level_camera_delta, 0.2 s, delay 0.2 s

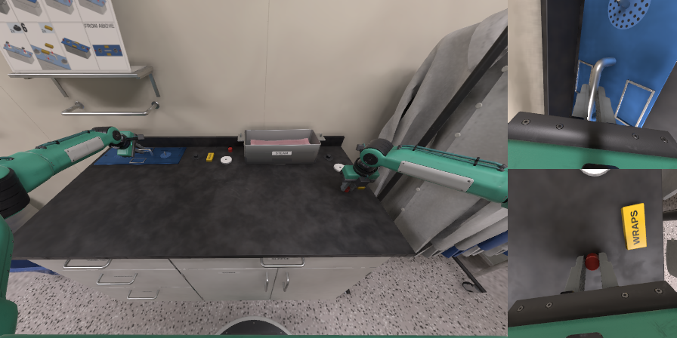R 382 516 467, 0 98 19, 100 0 -1, 21. L -574 499 708, -1 77 64, 0 64 -77, 11. Base. Head 0 41. Camera 536, 0 66 75, 100 0 0

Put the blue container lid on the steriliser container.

R498469507500498501494 L500482490500500500494 B500500500
